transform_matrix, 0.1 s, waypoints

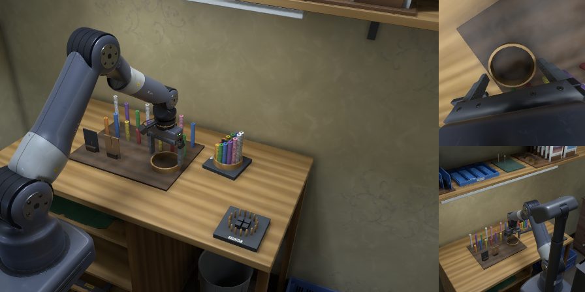R 574 -80 48, 0 0 -100, 16 99 0, 110. Base. Camera -399 -630 831, 78 29 -55, 38 -93 5
matrix: -0.987 0.160 -0.001 0.574 0.160 0.987 0.003 -0.080 0.001 0.003 -1.000 0.048; gripper: 0.110
base: 0.000 0.000 0.000

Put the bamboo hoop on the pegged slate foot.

matrix: -0.988 0.156 0.001 0.574 0.156 0.988 0.003 -0.080 0.000 0.003 -1.000 0.043
base: 0.000 0.001 -0.001
